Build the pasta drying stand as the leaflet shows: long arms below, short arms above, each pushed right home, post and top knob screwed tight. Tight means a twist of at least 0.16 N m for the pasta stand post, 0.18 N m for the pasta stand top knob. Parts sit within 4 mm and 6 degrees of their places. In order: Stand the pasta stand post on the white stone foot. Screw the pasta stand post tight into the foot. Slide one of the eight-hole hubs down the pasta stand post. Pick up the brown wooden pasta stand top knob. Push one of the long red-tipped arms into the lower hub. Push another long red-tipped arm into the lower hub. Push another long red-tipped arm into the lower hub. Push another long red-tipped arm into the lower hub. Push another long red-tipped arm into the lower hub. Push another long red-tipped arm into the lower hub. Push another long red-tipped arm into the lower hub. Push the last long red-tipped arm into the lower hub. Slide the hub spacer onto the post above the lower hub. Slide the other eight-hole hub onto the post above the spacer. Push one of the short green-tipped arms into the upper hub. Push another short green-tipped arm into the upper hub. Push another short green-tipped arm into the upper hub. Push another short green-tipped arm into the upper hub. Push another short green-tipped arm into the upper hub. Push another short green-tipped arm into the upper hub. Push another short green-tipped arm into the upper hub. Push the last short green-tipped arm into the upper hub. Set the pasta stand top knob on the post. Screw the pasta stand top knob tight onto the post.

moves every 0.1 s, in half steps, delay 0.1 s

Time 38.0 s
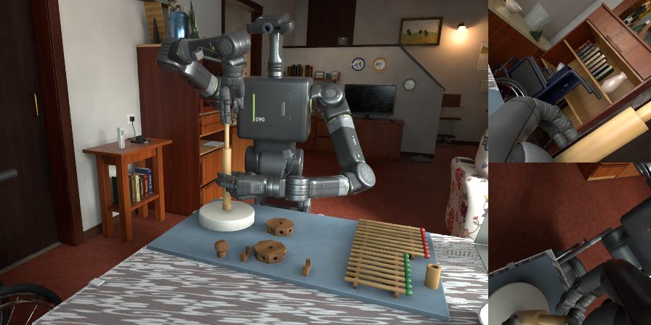C514 R488531510501596474494526596008t514535625i524557626m506559626r490540566l479539559e440483552 L488575509433499574574500567042t515482624i523425625m506425625r490460566l478460559e600584537

R504498500498598499500t502512496i498493498r500500497l501500497
R504500500500616500500t503512497m499493497r500500497l501501497e477484525
R506500499498624499500r500500497
R506498499498624499500r500500497l500500498e467476541
R504498498498624499500t505514496m500493497r500500497l500500498
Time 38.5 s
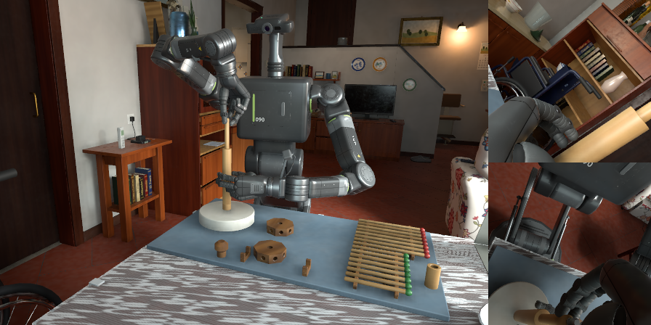C514 R488531510479596483573527562007t513536625i524556626m506558626r490540561l479540555e434480559 L488575509433499574574500567042t515482624i523425625m506425625r490460566l478460559e600584537

R502498497499626497500t505514495i498493497l500500498e472464551
R502500497499626497500r500501497l500501498
R502498497498626499500l500501498e491448558
R502498497498626499500t504512496i499493498m500494497e506438558
R499498497498626499500i499494498r500501499l500501499e526426559
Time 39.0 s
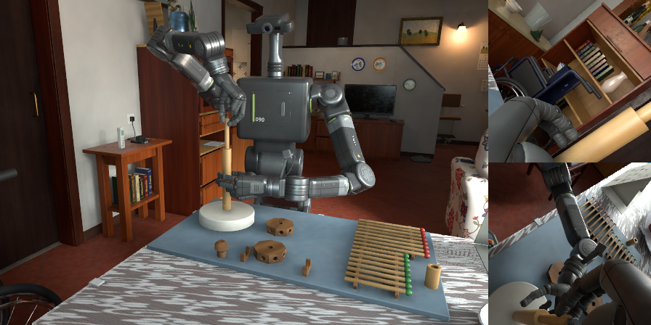C514 R488532510475596509590526466007t514536624i524556626m506558625r490541557l478541552e430469571 L488575509433499574574500567042t515482624i523425625m506425625r490460566l478460559e600584537

R499498497498624499500l500501499
R498498499500622500500i498494498r499501499e574416552
R498498499500620500500r499501499
R497498501500618500500t505514496e575446531
R497498501500614500500t505515495i498493497m499493497e544476509
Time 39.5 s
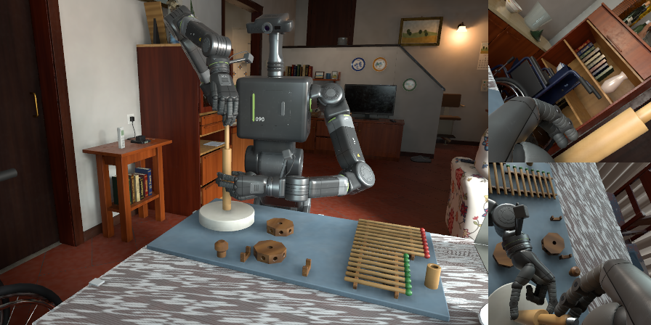C514 R488532510495597525519526405007t514536624i525556626m506558625r490542556l478542551e446451583 L488575509433499574574500567042t515482624i523425625m506425625r490460566l478460559e600584537

R497498501500614500500t505516495i498492497m499492497e523494493
R496498502500618500500r500501500e515504476
R498500503500622500500m500493497e503518462
R498498503500626500500e494532446
R498498503500626500500e496540438
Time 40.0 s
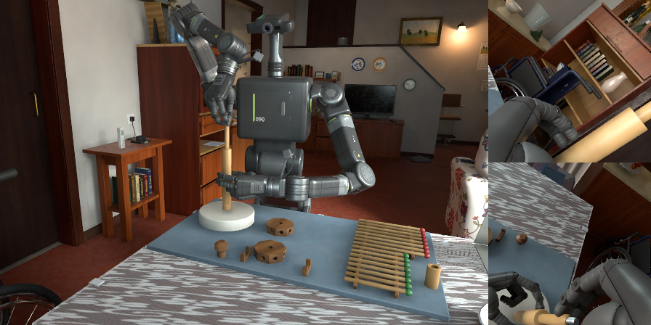C514 R488532510521597515424526440006t514536624i525556626m506557625r490543556l478542551e448453577 L488575509433499574574500567042t515482624i523425625m506425625r490460566l478460559e600584537

R500498504500626500500e502542437
R500498504502626501500e500546436
R500498504503628499500e506542442
R500500504501616498500
R501498503501574498500
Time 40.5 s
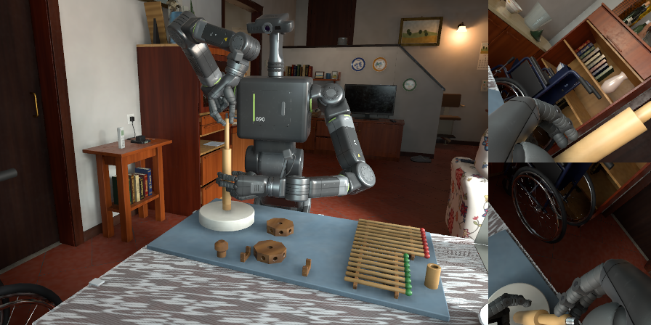C514 R488532510525597492407526525006t514536624i525556626m506557625r490543556l478542551e450461565 L489575509433499574574500567042t515482624i523425625m506425625r490460566l478460559e600584537

Rt506516495i497491497
R500498500501506498500
hold
Rt505515495
Rt503507498i499496499m500497499
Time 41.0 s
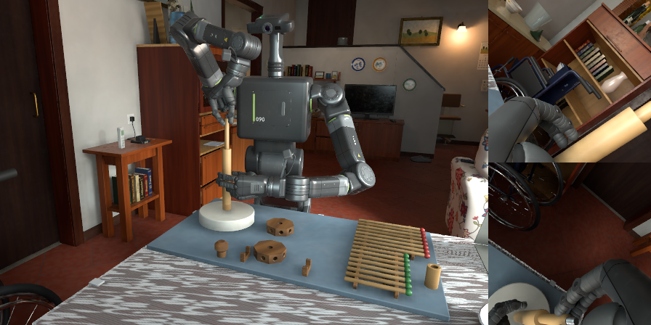C514 R488532510523597489411526538006t514536625i525557626m506557625r490543556l478542551e451461564 L489575509433499574574500567042t515482624i523425625m506425625r490460566l478460559e600584537

Rt500499500i501500500m500501500
R498500499501496498500i500501500
R497500501501492498500t500498500i500502500m500502500
R500498500500478500500t500498500i499502500m500503500
R500498500500458500500t501497500i500504500m500504500
R500498500500428500500t501495500i499507500m500507500r500500503l500500502
R500498500500400500500i499505500r500498506l500499503e458510514
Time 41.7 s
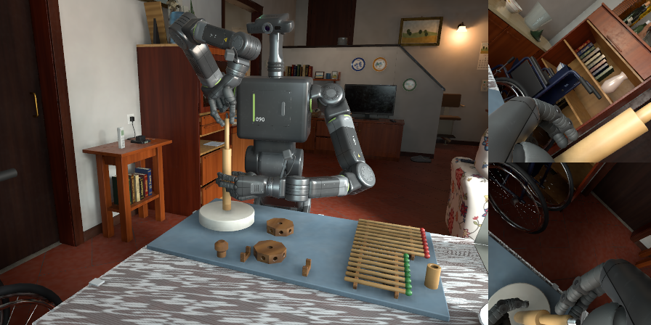C514 R488532509525597494405526520014t514532625i525561626m506562625r490543556l478542551e448462564 L488575509433499574574500567042t515482624i523425625m506425625r490460566l478460559e600584537

R500498500500382500500t500498500m501502500r500499504l501498506
R501498498500378500500i500500499r500498505l500499504e442520520
R502498497500374500500m500498500r500498504
R504498498499376502500m500499500l500500502
R504498500499374502500r500500502e437542514
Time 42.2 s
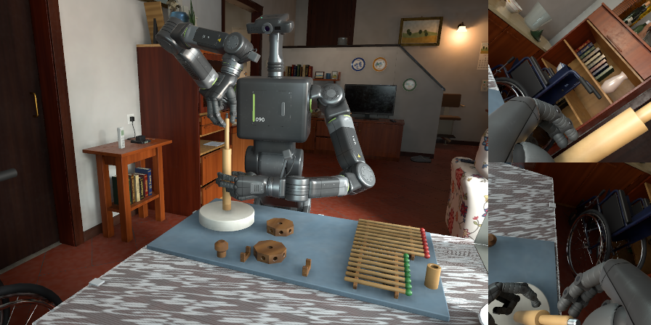C514 R488532509516597520439526425020t514529625i524564625m506564625r490540564l478540557e434469568 L488575509433499574574500567042t515482624i523425625m506425625r490460566l478460559e600584537

R504498500500374500500t501500500
R505498503500374500500r500500501l501500501
R505498503500376500500e454556497
R505498503500374500500
R505498503500374500500l500499501
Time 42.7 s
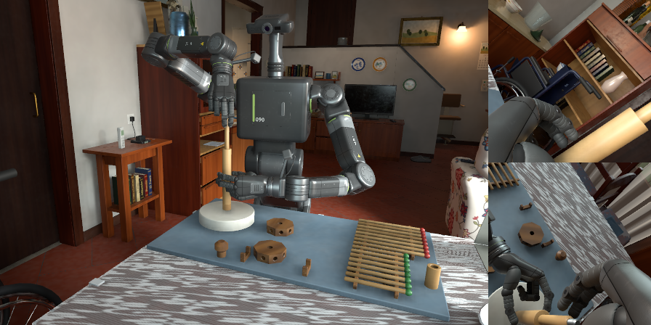C514 R488532509493597525526526407020t515529625i524564625m506564625r490540566l479540559e422481568 L488575509433500574574500567042t515482624i523425625m506425625r490460566l478460559e600584537

R504500505500376500500e487556475
R503498507498376499500
R505498508498374499500e511542464
R505498508500372500500e522538457
R503498507499372502500e534528453
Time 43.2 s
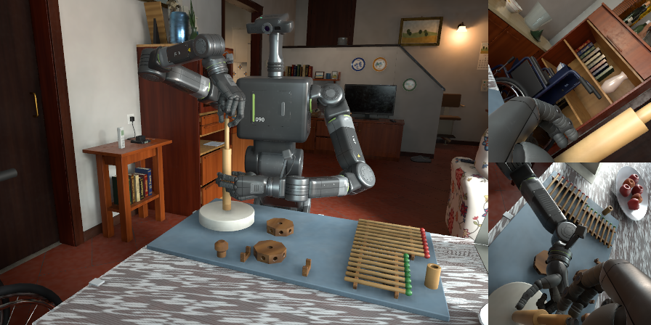C514 R488532510475597506593526475020t515529625i524564625m506564625r490540566l478539560e422493561 L488575509433500574574500567042t515482624i523425625m506425625r490460566l478460559e600584537

R500498507499374502500
R498498506500374500500
R498498506502374501500e545518460
R497500505501374503500e548488469
R497498505499374502500e546450487
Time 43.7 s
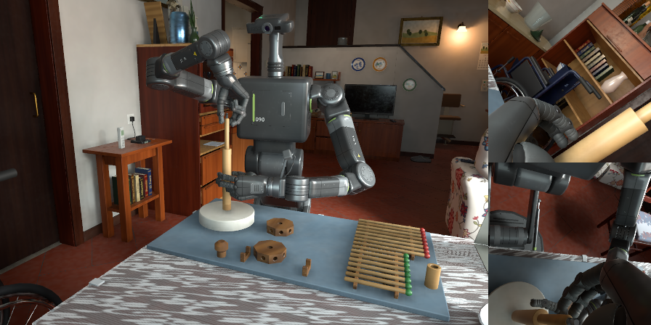C514 R488532510483597481567526570020t515529625i524564625m506564625r490540566l478539560e432497551 L488575509433499574574500567042t515482624i523425625m506425625r490460566l478460559e600584537

R497496505499374502500e546422503
R495496504499376502500e546416510
R496498502502404501500e536438511
R497498501502448501500
hold
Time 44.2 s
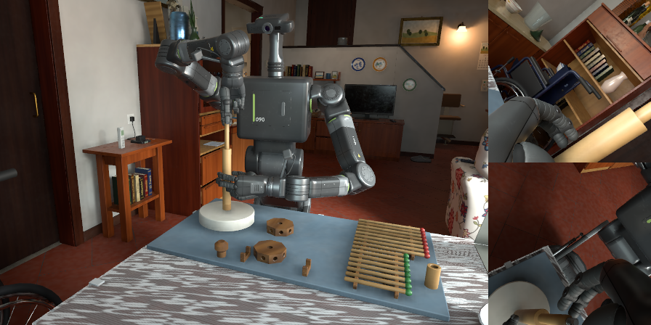C514 R488532510505597474481526595020t515529625i524564625m506564625r490540566l478539560e441482552 L489575509433499574574500567042t515482624i523425625m506425625r490460566l478460559e600584537

R499498502
hold
Rt500505500i500497500m500496500
Rt500506500i500496500m500495500
R501498503500502500500t500506500i500496500m500495500
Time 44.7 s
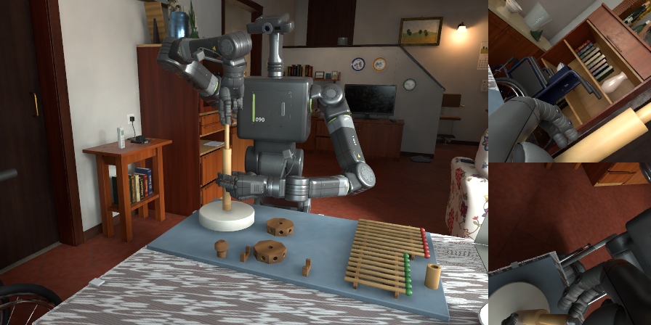C514 R488532510505597474480526594016t515531625i524563625m506562626r490540566l478539560e441482552 L488575509433499574574500567042t515482624i523425625m506425625r490460566l478460559e600584537

R499498502t500506500i500495500m500494500
R499498502500504500500t500501499i500495500m500495500
R499498502500506500500i500495500m500499499
R501498503498514499500t500507498i499499499m500497498
R502498501498532499500t501514496i499498498m499495497r500501498l501501498
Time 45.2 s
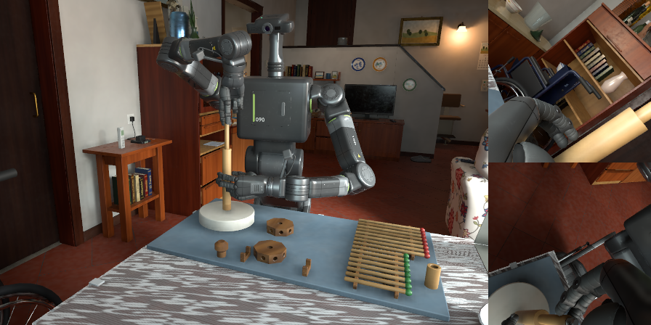C514 R488532510504597474484526595009t515534625i525557626m507558626r490540566l478539560e440483552 L488575509433499574574500567042t515482624i523425625m506425625r490460566l478460559e600584537

R503498502500554500500i499497498r500500497e493494507
R503498502500584500500i499496499m499493498r500500497l501501497
R503498502500608500500t502511497r500500497e477484525
R503498502498622499500t503511497i498495499m500494498r500500497l500500498
R504498500498626499500t503513496i498495498m500494497r500500497l500500498e467480536
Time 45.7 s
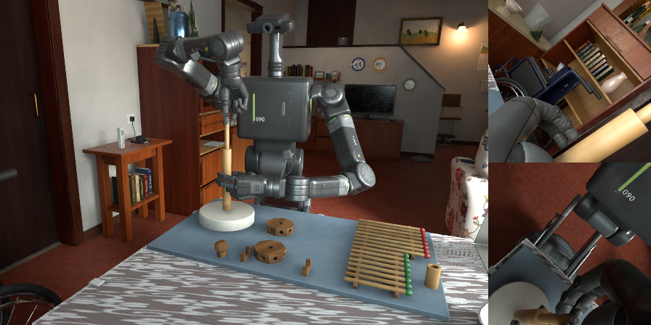C514 R488532510488596477543526586006t514537624i524558625m505557626r490540562l479540556e437480556 L488575509433499574574500567042t515482624i523425625m506425625r490460566l478460559e600584537

R504500500498626499500t503515495i498494497m500493496r500500497l500500498e466476542
R504500498499626497500r500501497l500501498
R504498498499624497500r500501497l500501498
R502498497498626499500i499494498l500501498
R501498498498624499500t503514496m501494498r500501498l500501498
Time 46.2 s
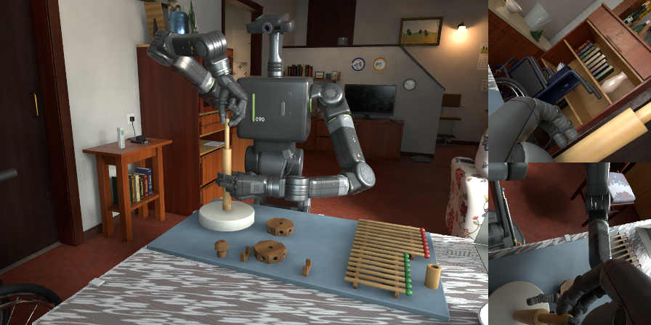C514 R488532510474597499596526505006t514537624i524558625m505557625r490541558l478541553e429474567 L488575509433499574574500567042t515482624i523425625m506425625r490460566l478460559e600584537

R501498498498626499500t503515495m500494497e510440556
R501498498498626499500t503514495r500501499e535424558
R501498498500626500500t503515495r499502499
R501498498500622500500e581416547
R498498499500616500500
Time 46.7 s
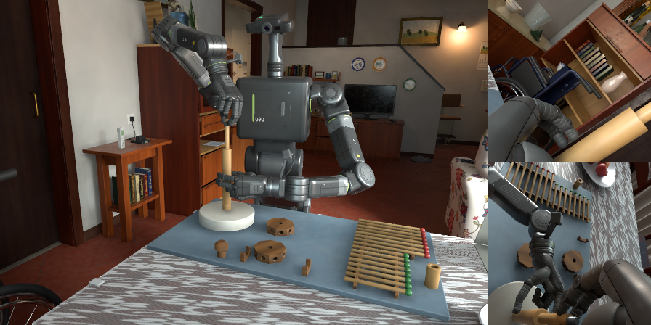C514 R488532510486597522552526419006t514537624i524558625m505557625r490543556l478542551e438457580 L488575509433499574574500567042t515482624i523425625m506425625r490460566l478460559e600584537

R498498499500616500500e577448525
R497498501500614500500e546478503
R497498501499618502500e522498483
R497498501499622502500e511512467
R497498501500624500500e501526451
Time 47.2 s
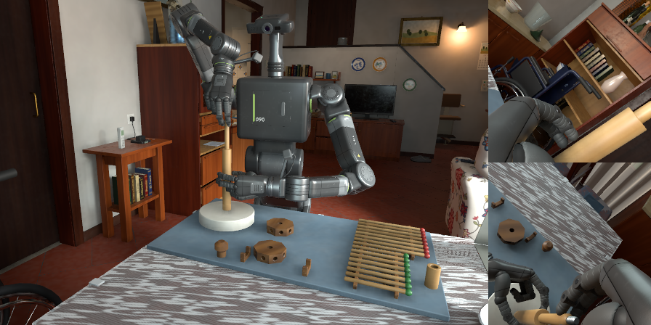C514 R488532510511597523462526411006t514537624i524558625m505557625r490543556l478542551e448451581 L488575509433499574574500567042t515482624i523425625m506425625r490460566l478460559e600584537

R498498503500626500500e492540438
R498498503502626501500e502538437
R498498503502626501500e506542438
R500498504502626501500
R500498504503624499500
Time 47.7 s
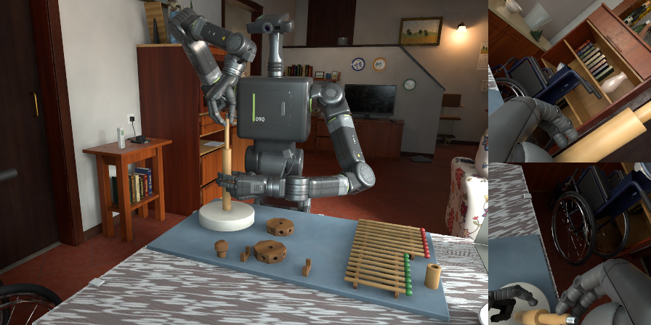C514 R488532510526597502404526489006t514537624i524558625m505557625r490543556l478542551e449459568 L489575509433499574574500567042t515482624i523425625m506425625r490460566l478460559e600584537

R500498504502592501500
R499498502502546501500
hold
R497498501501502498500t505515495i498493498
hold
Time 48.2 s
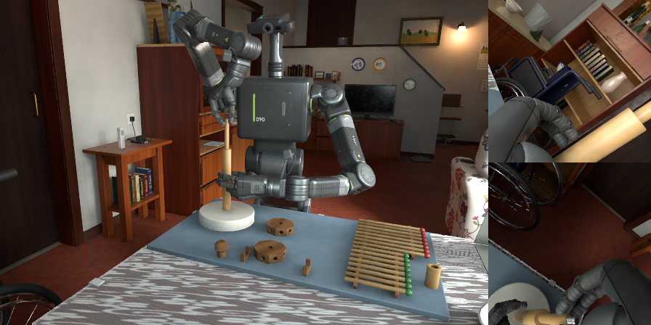C514 R488532510523597489411526538006t514537624i524558625m505557625r490543556l478542551e454460565 L489575509433499574574500567042t515482624i523425625m506425625r490460566l478460559e600584537

hold
R497498501500498500500t503510497i499495498m500496498
Rt501502500i500499500m500499500
R497498501500494500500t500499500i500501500m500501500
R497498501500488500500t500499500i500502500m500502500
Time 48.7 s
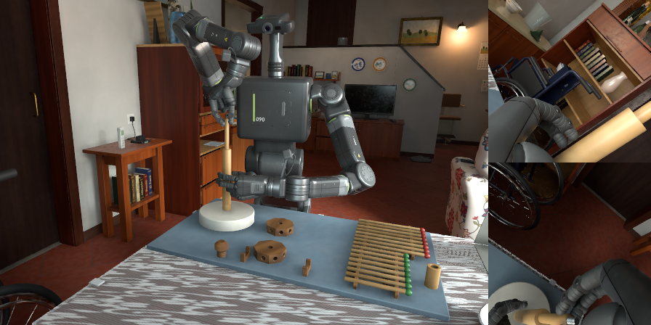C514 R488532510524596489411526537008t514535625i524559625m505557625r490543556l478542551e453460565 L489575509433499574574500567042t515482624i523425625m506425625r490460566l478460559e600584537

R498498499502468501500t500499500i500502500m500503500
R500500500502448501500t500498500i500503500m500503500
R500500500500416500500t501494499i500505500m500506500r500499502l500499501
R500498500500392500500i500503500m501505500r501497503l501498505e450510518
R501496498500378500500m501503500r500499505l500499503
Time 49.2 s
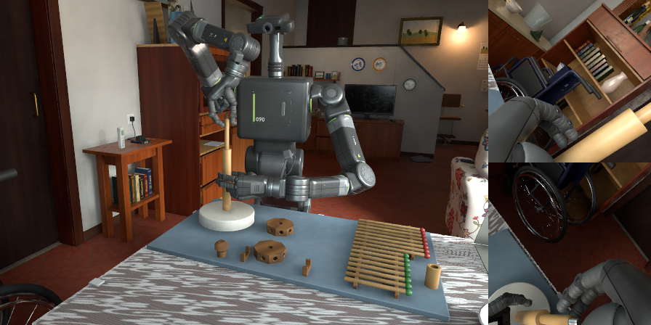C514 R488532509526597503404526487019t514530624i524564625m505564625r490542558l478541553e446461567 L489575509433499574574500567042t515482624i523425625m506425625r490460566l478460559e600584537

R501496498499376502500t500499500r500499503l501498504e438522520
R501498498500374500500r500501505l501498503
R503498499500374500500e432538514
R504498500500374500500l500500502
R506498502499374502500r500500502e441548507
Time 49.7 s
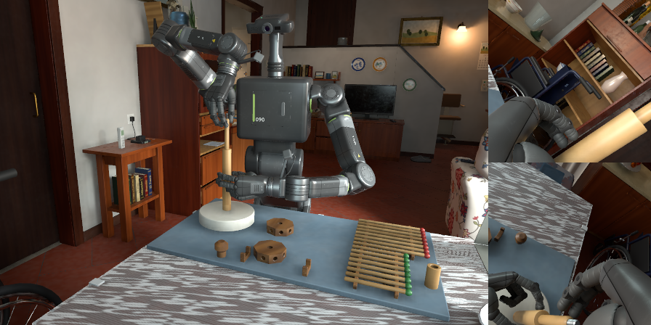C514 R488532509510597524463526411020t514529624i524564625m506565625r490542564l479538558e431469570 L488575509433499574574500567042t515482624i523425625m506425625r490460566l478460559e600584537

R506500502499374502500l500500501
R505498503500376500500r500499501l501500501
R505498503500374500500r500499501e464562486
R504498505500374500500
R506498506500374500500
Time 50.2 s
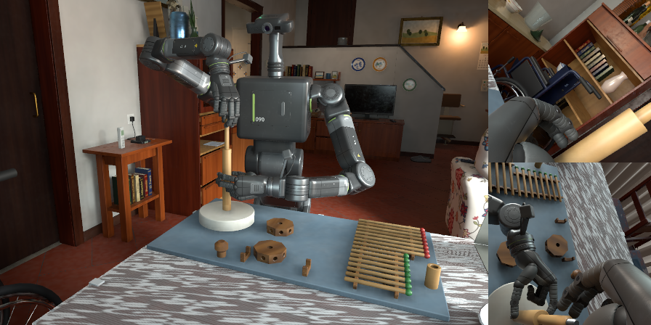C514 R488532509483597520560526424020t514529624i524564625m506565625r490541566l479539559e421483568 L488575509433499574574500567042t515482624i523425625m506425625r490460566l478460559e600584537

R503500507500374500500e503554462
R503498507500374500500
R503498507500374500500e525536457
R502498508500374500500
R500500507500374500500e540520456
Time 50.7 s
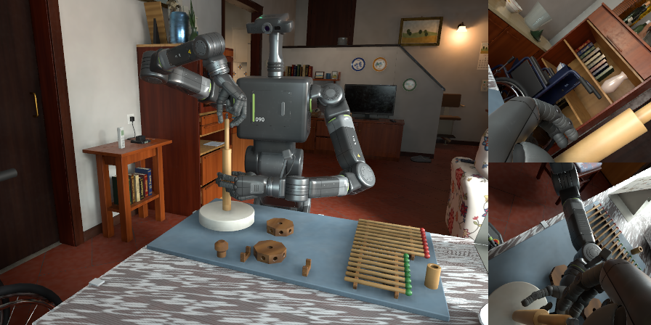C514 R488532510474597495595526515020t514529624i524564625m506565625r490540566l479539559e425494558 L488575509433499574574500567042t515482624i523425625m506425625r490460566l478460559e600585537

R498498506500374500500
R497498505499374502500
R497498505499374502500e544492471
R497500505501374503500e545452488
R498498503501376503500e549416505
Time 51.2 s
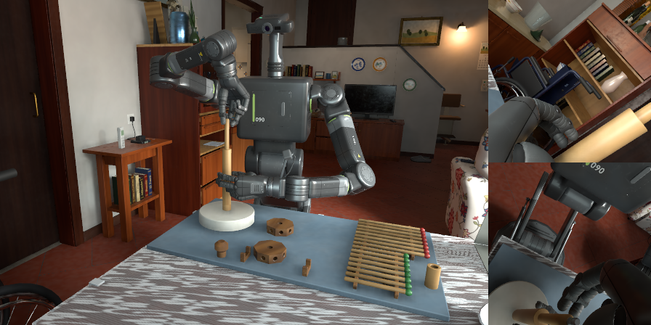C514 R488532510491596475534527590020t514529624i524564625m506565625r490540566l479539559e435494550 L488575509433499574574500567042t515482624i523425625m506425625r490460566l478460559e600584537

R496498502501382503500e541426510
R496496502500422500500
R498498503500466500500
hold
hold
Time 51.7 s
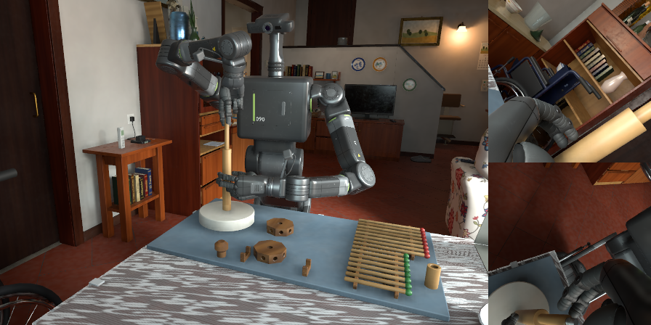C514 R488532510505596474481526594020t514529624i524564625m506565625r490540566l479539559e440484552 L488575509433499574574500567042t515482624i523425625m506425625r490460566l478460559e600584537

R500498500500500500500
hold
R501498503
Rt501505500i500496500m500495500
hold
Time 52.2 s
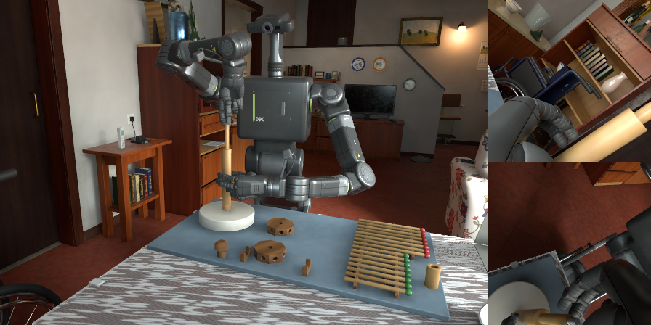C514 R488532510505596474480526594019t515530624i524563625m506564625r490540566l479539559e440485551 L488575509433499574574500567042t515482624i523425625m506425625r490460566l478460559e600584537

R499498502500502500500i500495500m500495500
Rt500504500i500495500m500495500
R501498503500504500500t500504500i500495500m500495500
R501498503500508500500t499500500i499499500m500499500
R502498501500520500500t500505498i499498499m500498498
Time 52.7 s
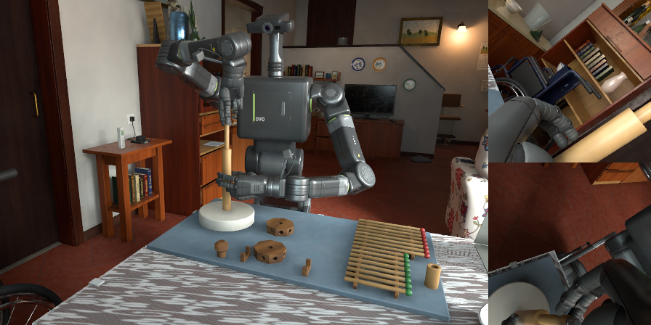C514 R488532510504597474483526595009t515534625i524557626m506558626r490540566l479539559e440485552 L488575509433499574574500567042t515482624i523425625m506425625r490460566l478460559e600584537

R502498501500540500500t501511496i498496498m500496497r500500497l500500498e496494507
R503498502498566499500t502514495i499494497m500493496
R503498502498596499500t502508498i499496499m500495498r500500497l501500497e481488519
R504498500498616499500i499496499r500500497l501501497
R504496500500624500500m499494498e469480535
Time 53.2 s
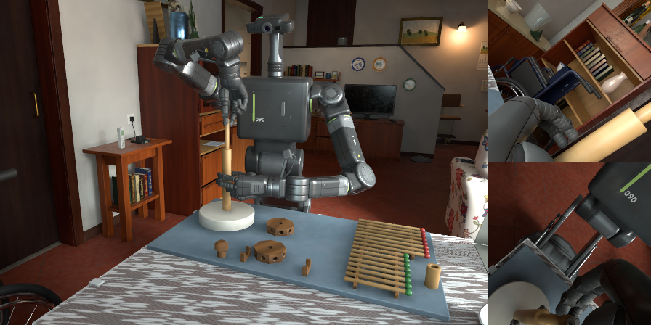C514 R488532510488596476542527587008t514535624i524557625m507559625r490540562l479539556e436483555 L488575509433499574574500567042t515482624i523425625m506425625r490460566l478460559e600584537

R506498499498624499500t502510497r500500497l500500498
R504498498498624499500r500500497l500500498e468472543
R504498498498624499500t503511496i499495498l500500498
R502498497499624497500r500501497l500501498e479460551
R502498497499626497500
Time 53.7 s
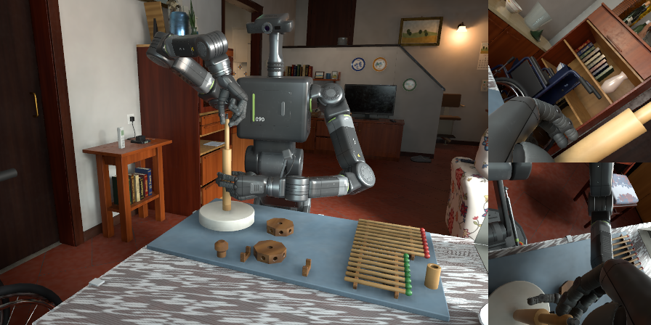C514 R488532510473596498596527507007t515535624i524557625m506557625r490541558l479540553e429476565 L488575509433499574574500567042t515482624i523425625m506425625r490460566l478460559e600584537

R499496497498626499500l500501499e505436560
R499496497498626499500r499501499l500501499
R499498497498626499500e549416557
R499498497498622499500
R498498499500618500500e594416546
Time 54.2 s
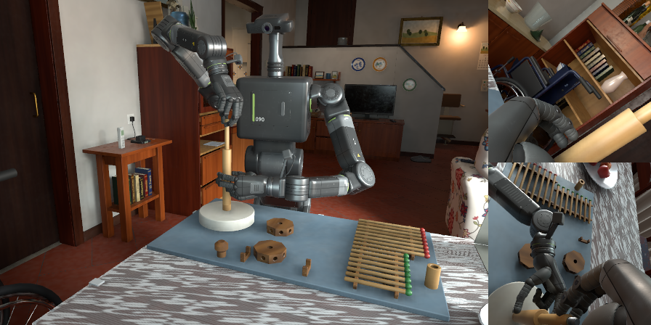C514 R488532510488597522545525415007t515536624i524557625m506557625r490542556l478541551e436458579 L488575509433499574574500567042t515482624i523425625m506425625r490460566l478460559e600584537

R498498499500614500500t503512496i498494498m500495498r500501499l500501500e588436532
R497496501500614500500e566462516
R497498501500616500500e535486496
R497498501500618500500e518502479
R498498503500622500500e506516461
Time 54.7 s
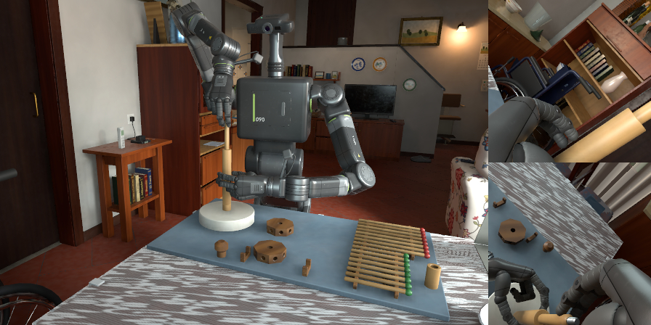C514 R488532510510597524464526410007t515536624i523557625m505557625r490543556l478542551e450450582 L488575509433499574574500567042t515482624i523425625m506425625r490460566l478460559e600584537

R498498503500624500500e496530447
R498498503500628500500e487546435
R498498503502626501500e491550433
R500498504503628499500e497550434
R501498506501628498500e512536448
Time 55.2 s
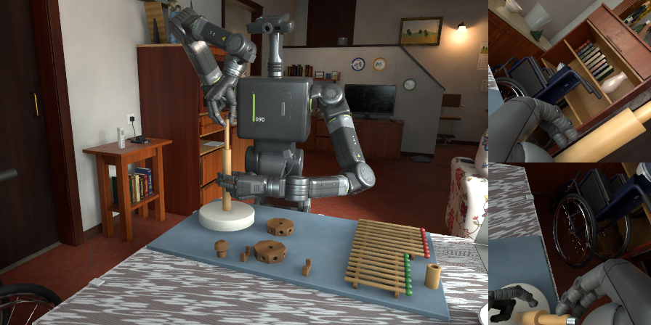C514 R488532510525597503404526486007t515536624i523557625m505557625r490543556l478542551e449459569 L488575509433499574574500567042t515482624i523425625m506425625r490460566l478460559e600584537

R501498506501616498500
R501498503500574500500
R501498503503532499500
hold
R499498502501500498500
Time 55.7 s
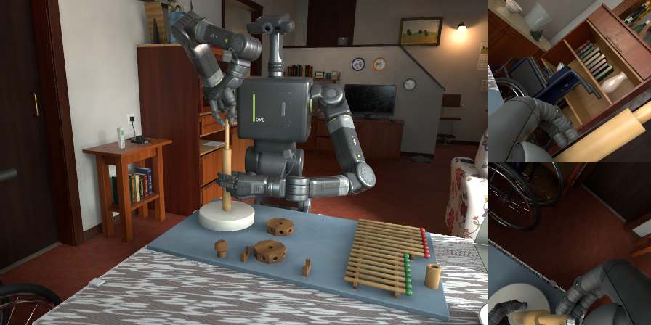C514 R488532510523597489411525538007t515536624i523557625m505557625r490543556l478542551e452461564 L489575509433499574574500567042t515482624i523425625m506425625r490460566l478460559e600584537

Ri499494498
Rt501506499i500497499m500498499
Rt500499500i500501500m500501500
R499498502500496500500
R499498502500492500500t500498500i499502500m500502500
R500498500500478500500t500498500i500502500m500502500
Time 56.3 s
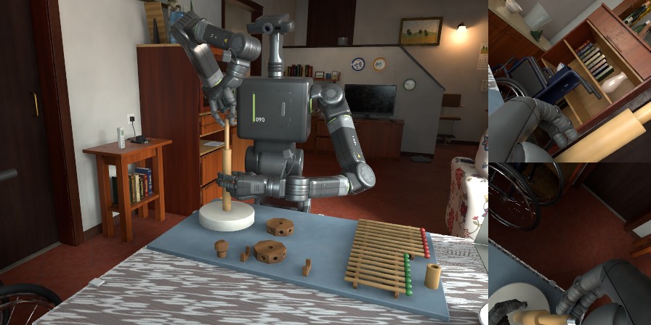C514 R488532510523597490410526536010t514534624i524559625m505558625r490543556l478542551e452461564 L489575509433499574574500567042t515482624i523425625m506425625r490460566l478460559e600584537

R500498500500460500500t500497500i500504500m500504500
R500498500500430500500m500504500e474502512
R500498500500400500500t500499500
R500498500500382500500t501499500i500502500m500502500r500500503l501498503e445512520
R501498498500376500500m501502500r500499504l500499503
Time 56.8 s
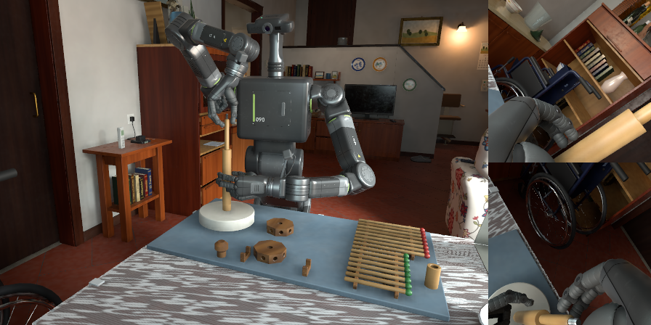C514 R488532510524597509410526466018t515531624i524563625m505563625r490542557l478541553e444463567 L489575509433499574574500567042t515482624i523425625m506425625r490460566l478460559e600584537

R501498498500376500500t501499500r500498507l500499504e436526519
R504498498500376500500r500499504l500499502
R504498500499374502500r500501503l501498504
R504498500499374502500r500500502l501499504e437550510
R504498500500376500500r500500502l501499503
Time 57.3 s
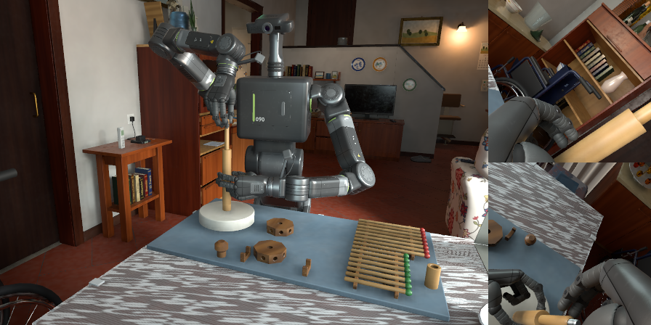C514 R488532509506597525475526407019t515530624i524564625m506564625r490542563l479539558e428472570 L488575509433499574574500567042t515482624i523425625m506425625r490460566l478460559e600584537

R505498503500374500500e453556499
R505498503500376500500t500499500r500499501l500500501
R506498506500374500500r500499501
R506498506500374500500e487554475
R503498507500374500500r500500501
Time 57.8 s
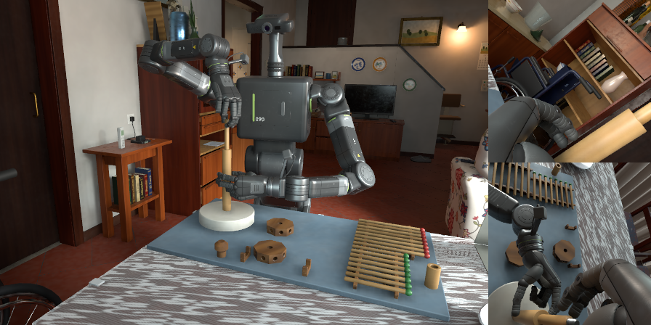C514 R488532510481596518569526432020t515529624i524564625m506564625r490540565l479539560e421486566 L488575509433499574574500567042t515482624i523425625m506425625r490460566l478460559e600584537

R503498507500374500500
R503498507500376500500e521542456
R503498507500374500500
R500498507500374500500e538524455
R498500506500374500500
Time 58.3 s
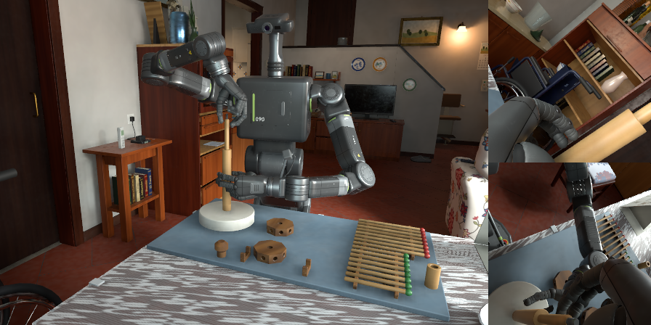C514 R488532510475597492593526526020t515529624i524564625m506564625r490540566l478539560e426496556 L488575509433499574574500567042t515482624i523425625m506425625r490460566l478460559e600584537

R498498506499374502500
R497498505499374502500e545492470
R497498505501374503500e546452487
R495498504501374503500e545428500
R496498502501374503500e545424507
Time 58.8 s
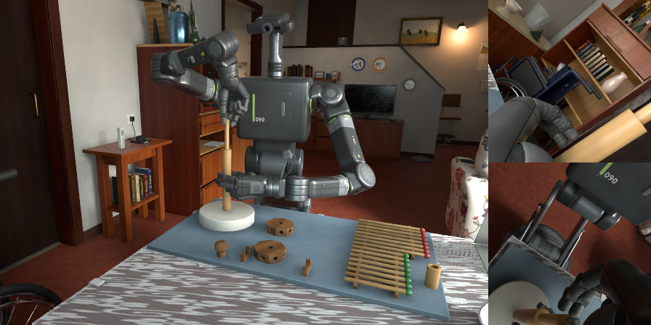C514 R488532510494596474522527594020t515529624i524564625m506564625r490540566l478539560e436491551 L488575509433499574574500567042t515482624i523425625m506425625r490460566l478460559e600584537

R496498502502404501500e532444509
R499498502500450500500
R499498502500486500500
hold
hold
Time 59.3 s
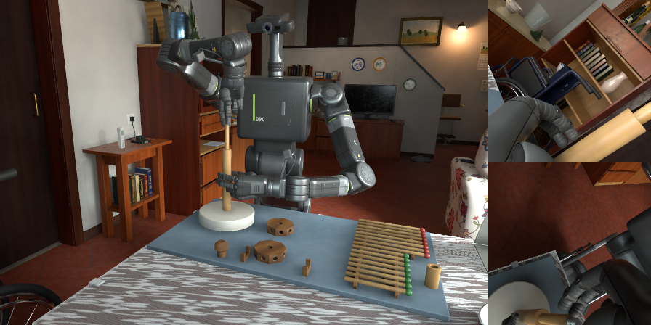C514 R488532510505597474481526595020t515529624i524564625m506564625r490540566l478539560e440484552 L488575509433499574574500567042t515482624i523425625m506425625r490460566l478460559e600584537

Rt500502500i500497500m500497500
Rt500504500i500495500m500496500
R501498503500502500500m500496500
R501498503500504500500t500503500i500495500m500495500
R499498502500506500500t500503500i500495500m500496500
R499498502500512500500t500503500i500499500m500495500
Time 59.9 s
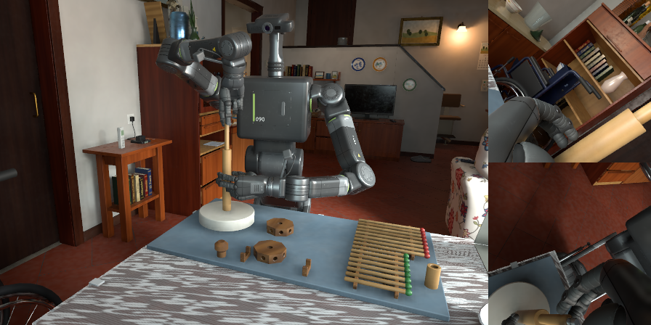C514 R488532510504597474482526595011t515533624i524559626m506559625r490540566l478539560e440484552 L488575509433499574574500567042t515482624i523425625m506425625r490460566l478460559e600584537

R501498503498530499500t500499500i500498499m500499500
R502498501498552499500t501504499i499496499m500498499r500500499l500500499e493494507
R504500500500582500500t501509497i499494498m500496497r500500497l501500497
R504498500500606500500e482484521
R506498499498622499500t501510497i499495498m500494497r500500497l501501497
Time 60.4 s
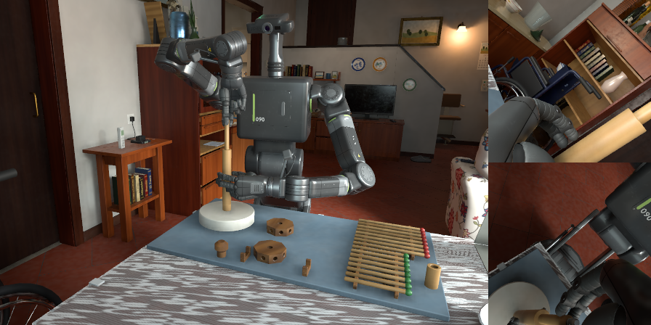C514 R488532510493596475523526594008t515535624i524557625m506558625r490540564l479539558e438482554 L488575509433499574574500567042t515482624i523425625m506425625r490460566l478460559e600584537

R506498499498624499500t502509497r500500497l501501497e465482537
R504498498498626499500t503510497m499492497e466476542
R504498498498626499500r500500497l500500498
R502498497498624499500l500500498e474462552
R502498497499626497500i498495498r500501497l500500498e485452557
